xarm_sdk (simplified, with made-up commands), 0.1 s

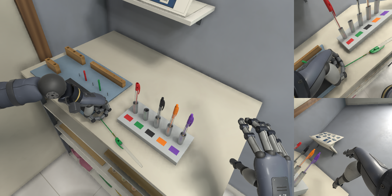R 541 -253 181, 67 61 -42, 31 28 91, 96, tips 15 -12 123, 21 106 124, 4 106 125, -13 107 122, -28 104 102. L 449 167 -2, -4 -17 -98, -97 23 0, 0, tips 17 -39 106, 19 -51 108, 6 -44 67, -10 -41 60, -22 -40 54. Base. Camera 214 -182 553, 58 38 -72, 61 -79 8
right.set_servo_cartesian([541.5, -253.0, 180.6, 115.1, 0.0, 132.0])
right.set_gripper_position(850)
right.move_thumb(15.0, -12.1, 123.1)
right.move_index(21.1, 105.7, 124.2)
right.move_middle(4.0, 106.4, 125.3)
right.move_ring(-12.5, 106.7, 121.6)
right.move_little(-28.2, 104.4, 102.2)
left.set_servo_cartesian([449.2, 166.9, -2.0, -179.7, -10.1, -103.4])
left.set_gripper_position(0)
left.move_thumb(17.4, -38.6, 106.5)
left.move_index(19.1, -51.5, 108.2)
left.move_middle(6.5, -43.7, 67.4)
left.move_ring(-9.5, -41.0, 59.8)
left.move_little(-21.6, -40.3, 54.4)
base.move(0.0, 0.0, 0.0)

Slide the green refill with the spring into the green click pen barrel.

right.set_servo_cartesian([541.5, -253.0, 180.5, 115.1, 0.0, 132.0])
right.move_thumb(14.9, -12.0, 123.1)
right.move_index(21.1, 105.6, 124.3)
right.move_middle(3.9, 106.3, 125.3)
right.move_ring(-12.6, 106.7, 121.6)
right.move_little(-28.2, 104.3, 102.2)
left.set_servo_cartesian([448.3, 164.1, -2.1, -179.7, -10.1, -103.4])
left.move_thumb(17.6, -40.7, 105.4)
left.move_index(20.0, -47.9, 106.1)
left.move_middle(6.4, -43.8, 67.7)
left.move_ring(-9.6, -41.2, 59.5)
left.move_little(-21.4, -40.3, 54.5)
base.move(0.1, 0.0, 0.0)
